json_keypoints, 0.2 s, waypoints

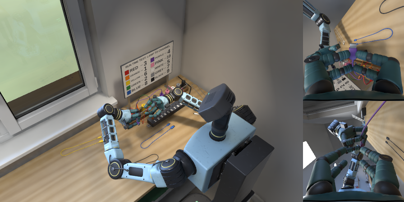R 491 28 249, -1 100 2, -15 2 -99, 31, tips 18 -24 131, 19 23 131, -19 24 131, -19 -24 131. L 497 94 210, -28 -73 -63, 25 57 -78, 9, tips 19 11 107, 19 -13 108, -19 -7 109, -19 7 109. Base. Camera -286 624 1294, 56 -44 -70, -64 -77 -2
{"right": {"points": [491.9, -92.2, 246.3, 494.3, 27.3, 273.8, 486.9, 28.2, 223.7], "thumb": [18.4, -23.6, 130.8], "index": [18.6, 23.4, 131.0], "middle": [-18.6, 23.7, 131.1], "ring": [-18.6, -23.7, 130.7]}, "left": {"points": [530.5, 181.1, 285.5, 501.0, 101.9, 199.1, 493.8, 85.5, 221.4], "thumb": [18.6, 11.3, 107.5], "index": [18.6, -13.5, 107.6], "middle": [-18.6, -7.4, 109.3], "ring": [-18.6, 6.7, 109.2]}, "base": [0.0, 0.0, 0.000]}

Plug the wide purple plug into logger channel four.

{"right": {"points": [500.3, -58.3, 246.7, 505.8, 60.6, 276.4, 497.1, 62.6, 226.1], "index": [18.6, 23.9, 130.9], "middle": [-18.6, 23.2, 131.0]}, "left": {"points": [530.5, 205.3, 270.3, 492.7, 101.6, 222.1, 491.6, 95.2, 241.0], "thumb": [18.6, 7.4, 104.5], "index": [18.6, -5.9, 102.3], "middle": [-18.6, 2.8, 101.6], "ring": [-18.6, -3.3, 101.6]}, "base": [0.1, 0.1, 0.000]}
